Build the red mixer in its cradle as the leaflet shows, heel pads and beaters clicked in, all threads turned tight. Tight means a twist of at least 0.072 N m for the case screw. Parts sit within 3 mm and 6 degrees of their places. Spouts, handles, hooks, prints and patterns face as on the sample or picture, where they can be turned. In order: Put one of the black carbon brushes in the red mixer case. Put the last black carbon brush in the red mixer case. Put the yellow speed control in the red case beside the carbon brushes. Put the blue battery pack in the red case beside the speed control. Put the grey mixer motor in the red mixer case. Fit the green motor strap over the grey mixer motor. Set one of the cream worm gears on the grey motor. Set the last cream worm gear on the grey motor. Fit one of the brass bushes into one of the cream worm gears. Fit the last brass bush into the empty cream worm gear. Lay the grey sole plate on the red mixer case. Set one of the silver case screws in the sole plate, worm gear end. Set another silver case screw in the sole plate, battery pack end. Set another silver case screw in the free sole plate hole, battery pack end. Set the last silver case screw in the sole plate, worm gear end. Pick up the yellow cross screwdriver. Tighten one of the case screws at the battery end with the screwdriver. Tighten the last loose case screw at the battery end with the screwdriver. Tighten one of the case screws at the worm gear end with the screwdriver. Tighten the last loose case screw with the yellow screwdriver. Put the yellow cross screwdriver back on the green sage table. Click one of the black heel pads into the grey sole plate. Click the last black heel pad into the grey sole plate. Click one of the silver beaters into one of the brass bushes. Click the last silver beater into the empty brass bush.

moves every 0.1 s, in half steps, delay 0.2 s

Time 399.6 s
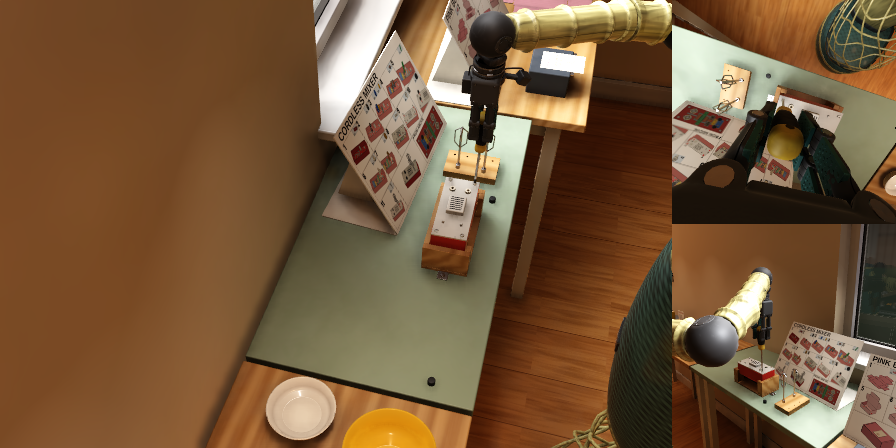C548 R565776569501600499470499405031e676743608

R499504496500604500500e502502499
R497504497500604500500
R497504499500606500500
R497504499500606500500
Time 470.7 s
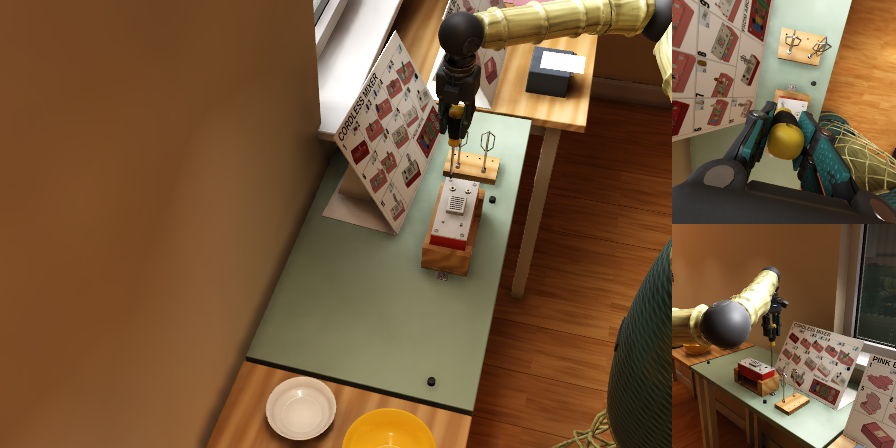C548 R552775574502600505594500467031e663737608

R499500498498396501500e509512501
R499498498500398500500
R499498498500398500500
R499498498500398500500e509508501
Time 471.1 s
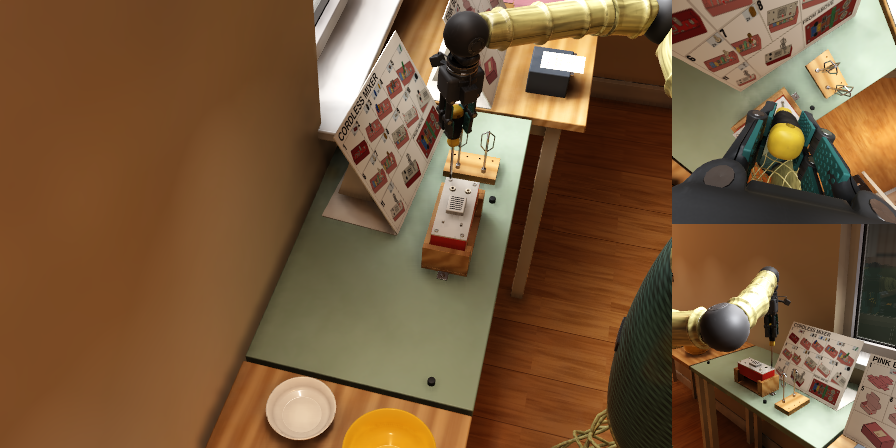C548 R552775574498600505591500542031e665739608

R499498498500396500500
R499500498500396500500
R499500498498398501500e504510501
R499498498499398503500
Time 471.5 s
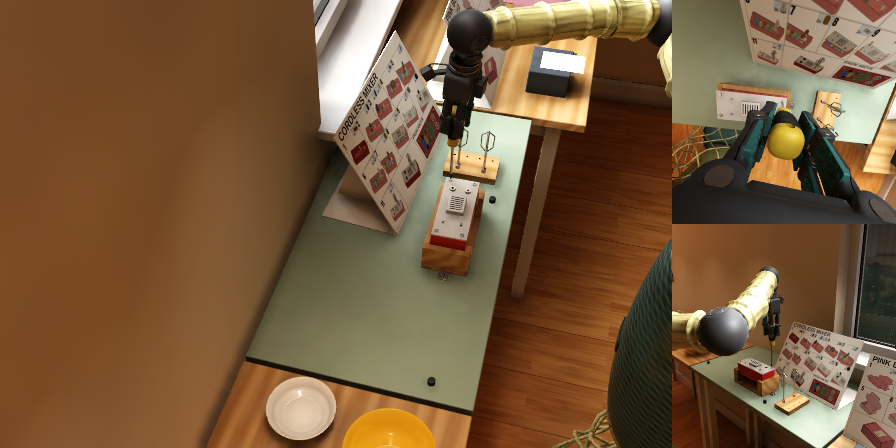C548 R551775574495600503537499593031e666740608

R499498498501396502500
R499498498500396500500e496506501
R499498498500398500500
R499500498500398500500
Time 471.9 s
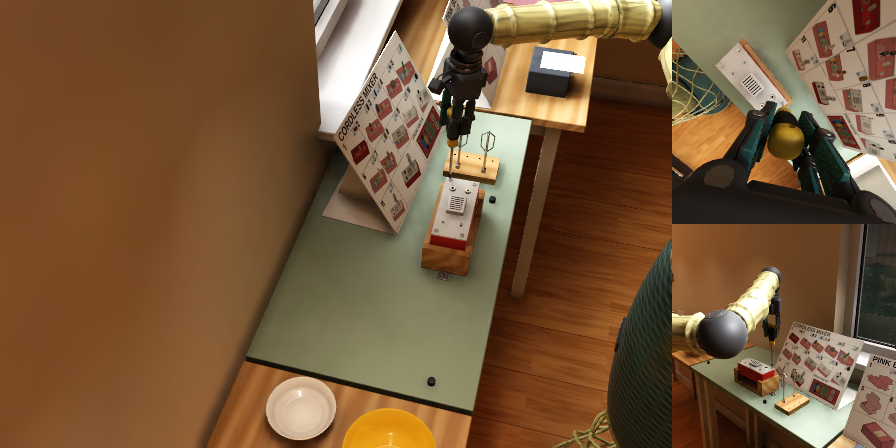C548 R551775574494600499462499592031e667742608

R501498497500396500500e492504501
R501498497500396500500
R499500498500398500500
R499498498498398501500e490504501
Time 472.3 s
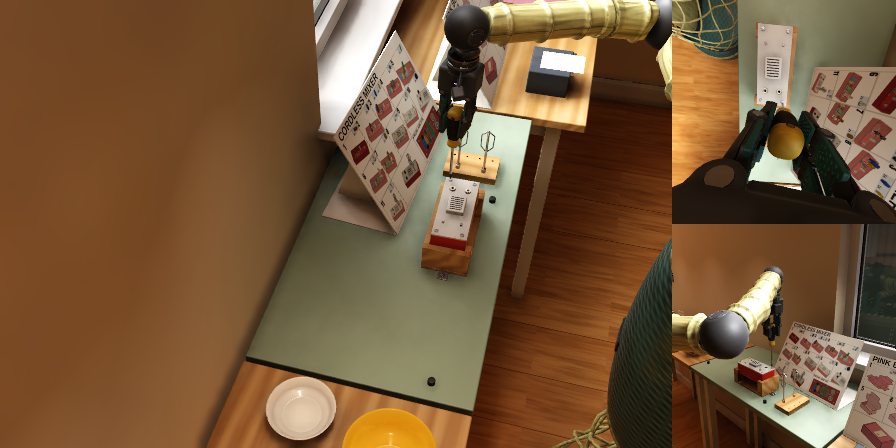C548 R551775573497600495408499540031e666743608

R500498500498396501500
R500500500500396500500
R499500498501398502500e487502500
R499498498500398500500
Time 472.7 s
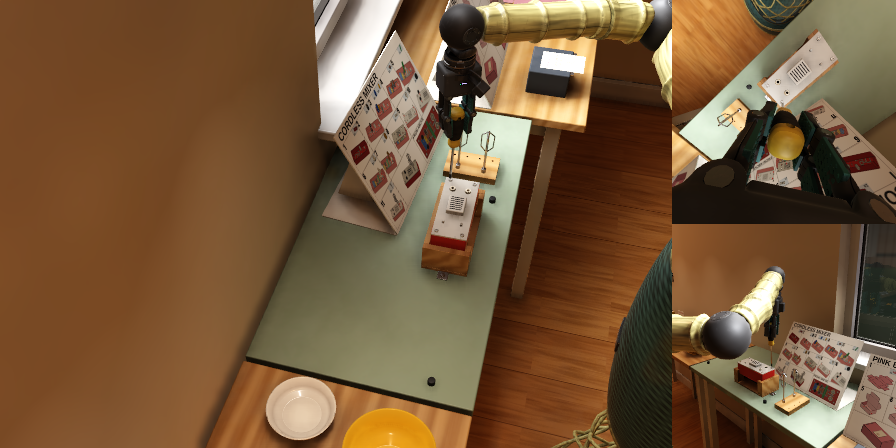C548 R552775574501600494406499465031e663743608

R502502499500414500500e492506501
R500510500500444500500
R499514498500494500500
R499508498500554500500
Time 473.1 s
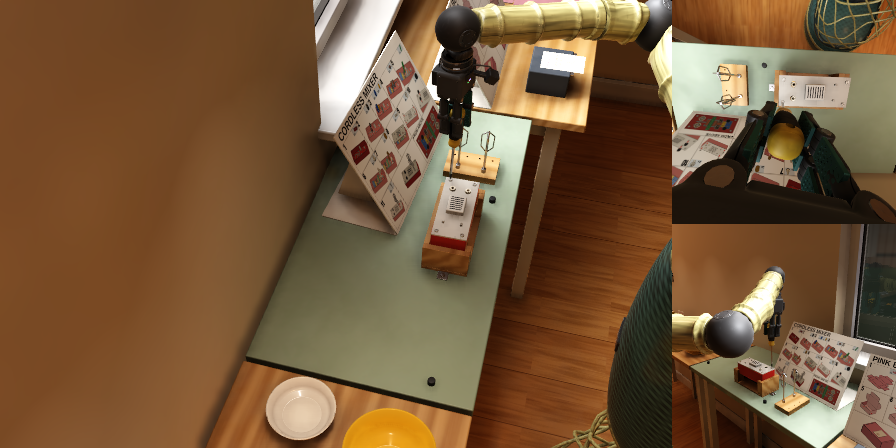C548 R552775574504600497453500412031e661744608

R499508498500592500500e511506501
R499506498500604500500e511508501
R499506498500606500500
R499506498500608500500
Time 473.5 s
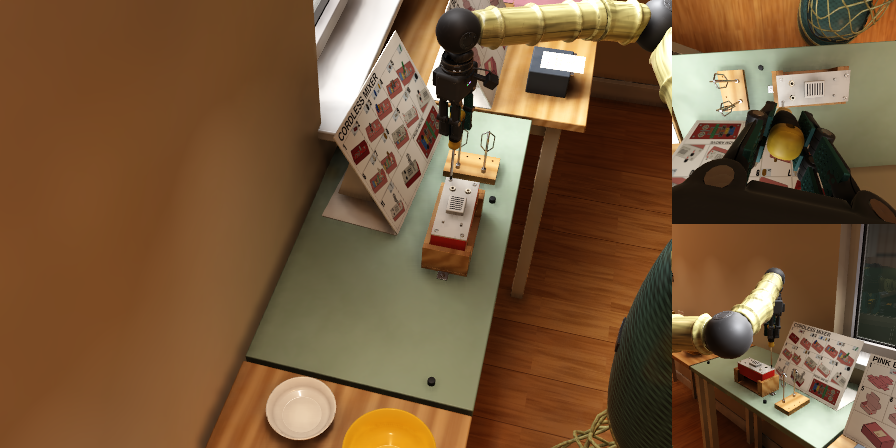C548 R552777574504600496431500428031e662744609

R499506498500608500500e515500499
R497506499500606500500
R497506499500606500500
R497506499501606502500e513504500
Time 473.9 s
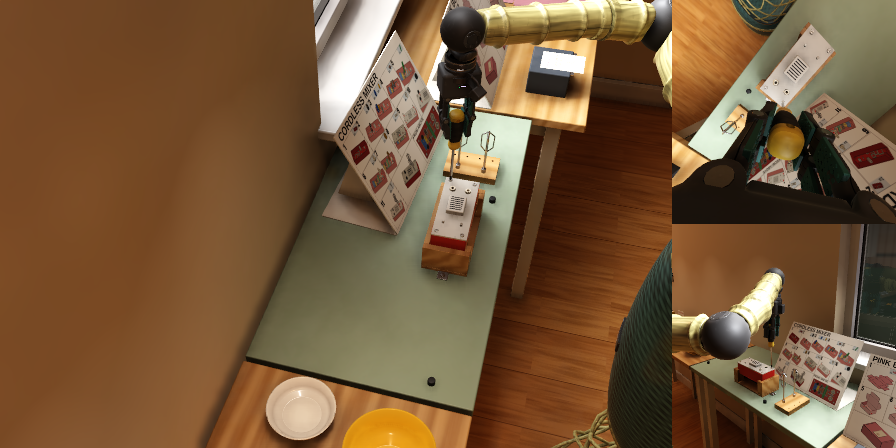C548 R552777573499600495400500507031e665743608

R499506498501606502500
R500506500501604502500
R498506501500602500500
R497506499502602499500e500498500
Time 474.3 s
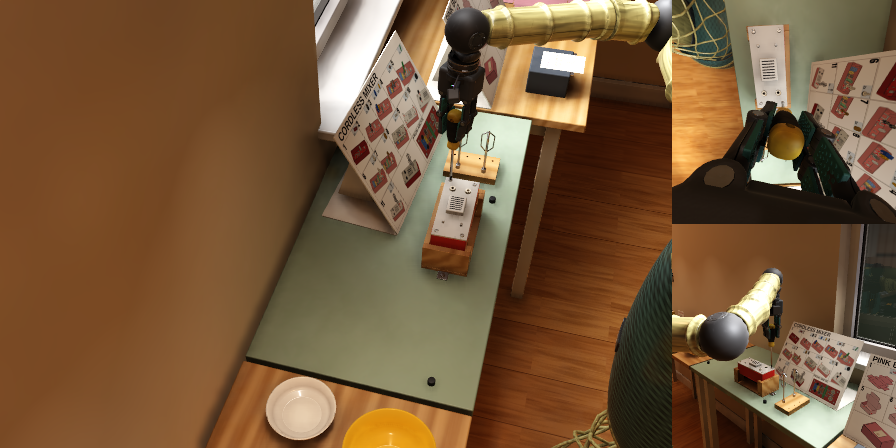C548 R552777573496600497426499568031e666743608

R497506499502602499500
R500506500502602499500
R500506500500602500500e496498499
R500506500502602499500
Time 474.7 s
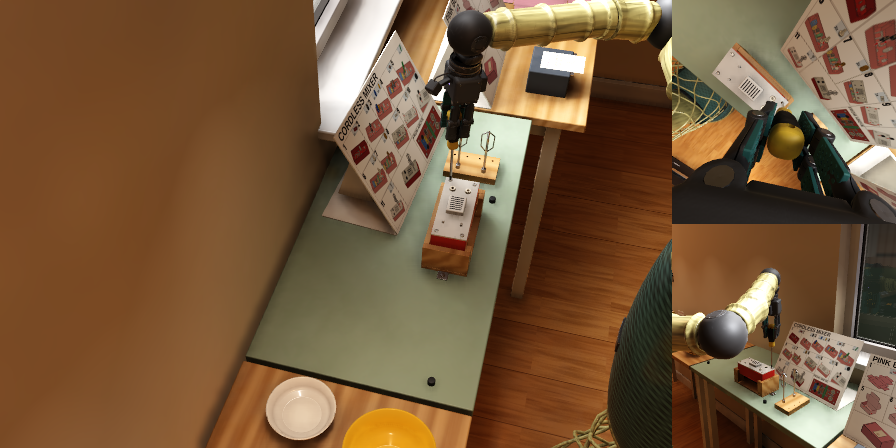C548 R551777573494600500492499600031e667742608

R500506500500604500500
R500506500500604500500e494496500
R500506500500602500500
R500506500499602498500
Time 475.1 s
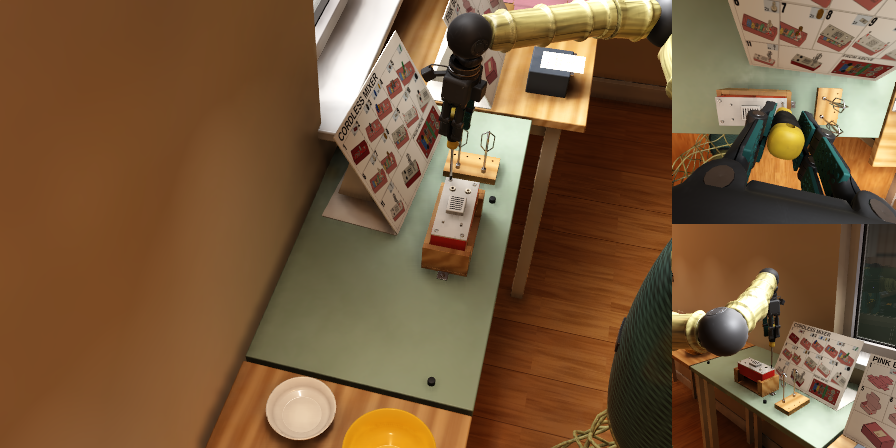C548 R551777574496600504562500579031e666740608

R500506500499604498500e487500500
R499506498502606499500
R499506498500608500500
R500506500500606500500e496494499
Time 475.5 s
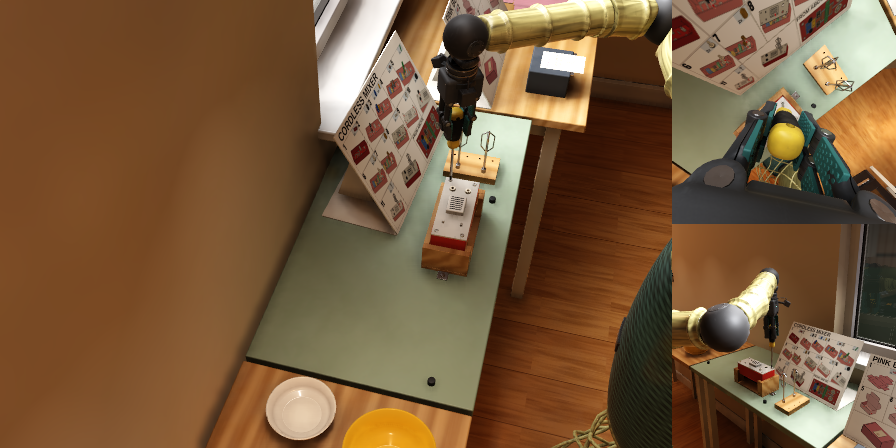C548 R552777574499600506599500516031e664739608

R502506499500576500500
R500506500500534500500
R500506500500510500500
hold
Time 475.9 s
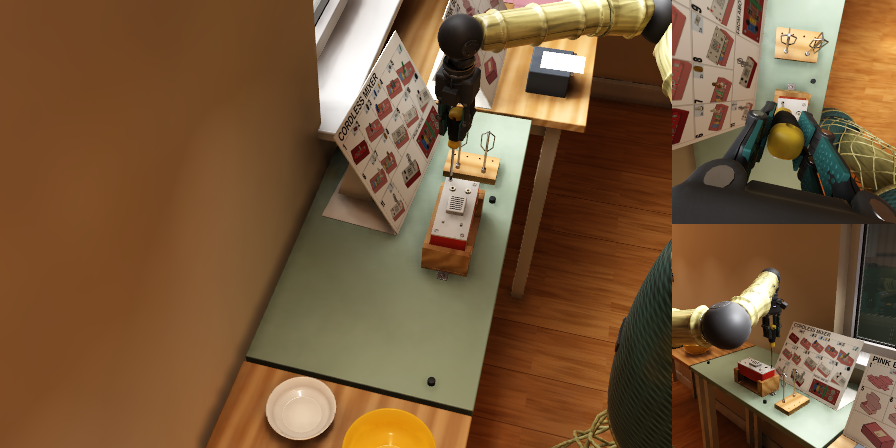C548 R552777574503600505585500447031e662737608

hold
R500500500500504500500
R502492499
R500490500500476500500
